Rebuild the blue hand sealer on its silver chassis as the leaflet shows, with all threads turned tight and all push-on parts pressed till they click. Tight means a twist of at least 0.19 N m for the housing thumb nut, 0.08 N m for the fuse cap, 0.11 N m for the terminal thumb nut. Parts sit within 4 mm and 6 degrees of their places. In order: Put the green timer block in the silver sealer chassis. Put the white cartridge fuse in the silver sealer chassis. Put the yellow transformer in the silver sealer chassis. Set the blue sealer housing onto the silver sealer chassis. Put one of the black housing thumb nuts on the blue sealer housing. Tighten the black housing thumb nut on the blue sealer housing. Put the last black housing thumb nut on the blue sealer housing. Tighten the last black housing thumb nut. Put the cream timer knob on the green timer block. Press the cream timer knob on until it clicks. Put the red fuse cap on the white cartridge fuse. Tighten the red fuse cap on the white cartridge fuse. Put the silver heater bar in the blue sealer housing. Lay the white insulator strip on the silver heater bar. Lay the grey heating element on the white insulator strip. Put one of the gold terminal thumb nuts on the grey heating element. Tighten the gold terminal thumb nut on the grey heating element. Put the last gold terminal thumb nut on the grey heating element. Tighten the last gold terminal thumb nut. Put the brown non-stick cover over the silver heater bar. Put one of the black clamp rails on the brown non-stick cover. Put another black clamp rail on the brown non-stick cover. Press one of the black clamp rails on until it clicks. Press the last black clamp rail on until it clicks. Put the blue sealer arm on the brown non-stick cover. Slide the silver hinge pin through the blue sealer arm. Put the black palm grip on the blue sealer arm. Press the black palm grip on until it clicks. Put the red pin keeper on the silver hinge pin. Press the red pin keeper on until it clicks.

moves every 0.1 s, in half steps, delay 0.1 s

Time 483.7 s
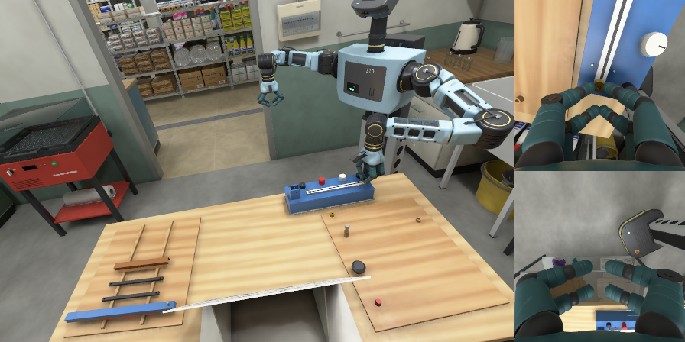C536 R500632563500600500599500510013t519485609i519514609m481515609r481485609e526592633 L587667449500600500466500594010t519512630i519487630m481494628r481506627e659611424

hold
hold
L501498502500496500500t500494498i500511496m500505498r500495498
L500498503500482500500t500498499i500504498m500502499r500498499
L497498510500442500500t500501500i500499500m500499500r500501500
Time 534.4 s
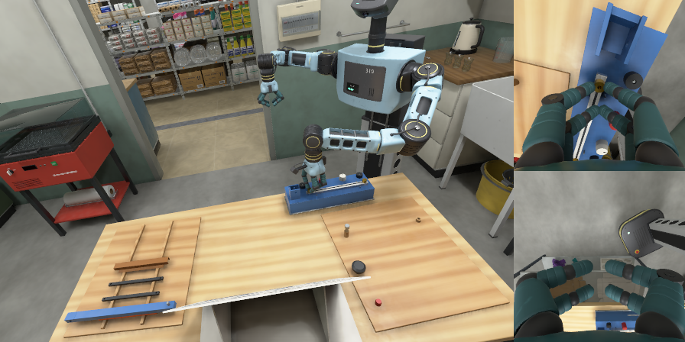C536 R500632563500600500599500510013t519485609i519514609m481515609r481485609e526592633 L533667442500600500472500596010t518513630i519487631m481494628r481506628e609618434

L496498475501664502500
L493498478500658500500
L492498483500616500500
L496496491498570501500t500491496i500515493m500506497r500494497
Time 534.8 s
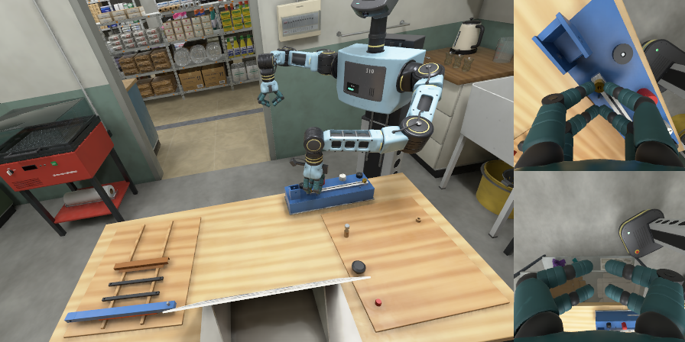C536 R500632563500600500599500510013t519485609i519514609m481515609r481485609e526592633 L533667438500600501555499584010t518513630i519487631m481494628r481506628e609614433

Lr500493497
Lm500507497
L503498500501502502500
hold
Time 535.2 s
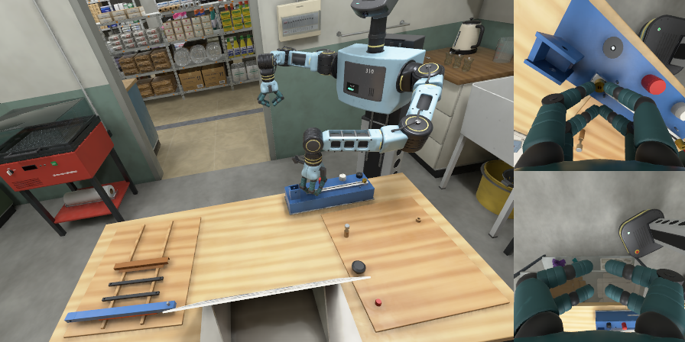C536 R500632563500600500599500510013t519485609i519514609m481515609r481485609e526592633 L532667437500600500571500570010t518513630i519487631m481494628r481506628e609613433

Lt500493498i500511496m500505498r500495498
L504498502500494500500t500498499i500504498m500502499r500498499
L505496504500480500500t500501500i500499500m500499500r500501500
L507498510500442500500t500503500i500497500m500497500r500503500e501514504
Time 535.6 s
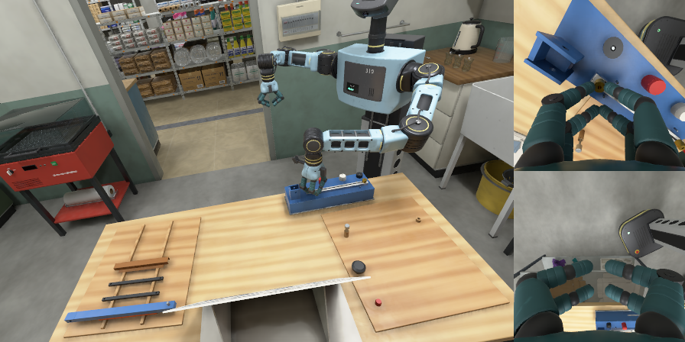C536 R500632563500600500599500510013t519485609i519514609m481515609r481485609e526592633 L532667437500600500570500572011t518514631i519486631m481493628r481506628e609613433

L511498514500398500500t500504500i500497500m500496500r500504500
L510500520500364500500m500497500r500503500
L510500523500348500500t500501500
L504500525500342500500i500499500m500497501r500504501
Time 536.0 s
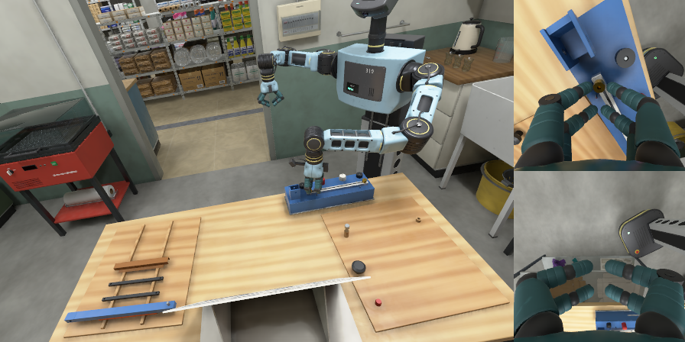C536 R500632563500600500599500510013t519485609i519514609m481515609r481485609e526592633 L533666439500600500525500597018t518517631i519483631m481490628r481510628e610615433

L499498526500340500500t500501500i500499500m500495502r500506502
L492498523500338500500i500499500m500494502r500506502
L490500520500346500500i500499500m500495502r500505502e483522520
L492500513500386500500m500496501
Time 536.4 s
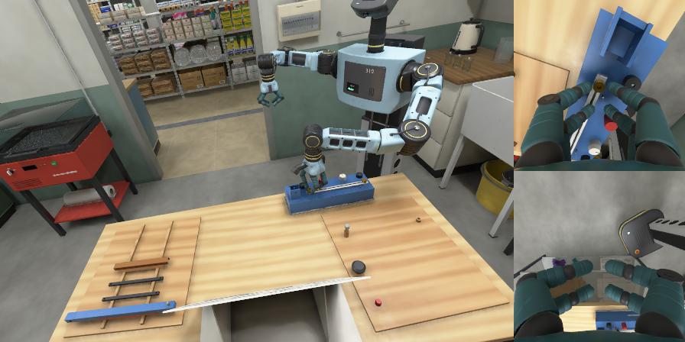C536 R500632563500600500599500510013t519485609i519514609m481515609r481485609e526592633 L532666443500600500443500582020t518518631i519482631m481485630r481515630e609618434

L496500508m500497501r500502501
hold
Lr500501500
Lr500501500
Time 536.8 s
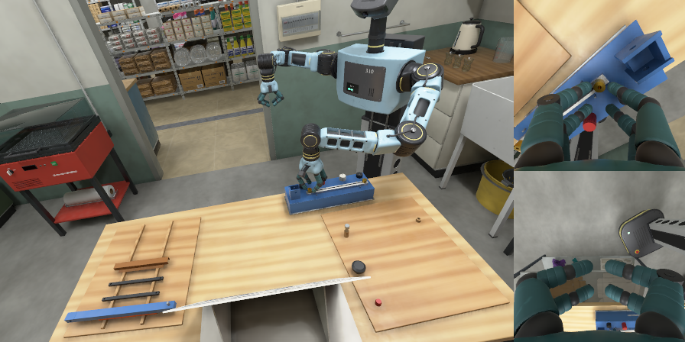C536 R500632563500600500599500510013t519485609i519514609m481515609r481485609e526592633 L531666444500600500416500555021t518518631i519482631m481482631r481518631e607620436

hold
Lt500496500i500505500m500505500r500495500
Lr500495500
L504498499500508500500
L510498493500550500500t500499500i500502499m500502499r500498499
L513498488500598500500t500497498i500507497m500506497r500494497
